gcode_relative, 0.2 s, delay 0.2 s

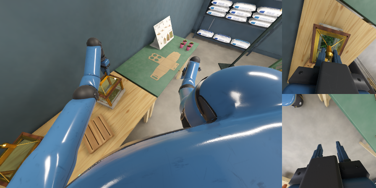R 442 -690 104, 0 0 -100, 98 -20 0, 46. L 690 -41 283, 0 0 -100, -75 -67 0, 26. Base. Camera 91 -32 816, 48 -25 -84, -46 -89 0

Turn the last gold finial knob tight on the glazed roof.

T2 G91 G1 X-0.3 Y-0.6 Z-0.2 A0.0 B0.0 C-25.5 S0.0
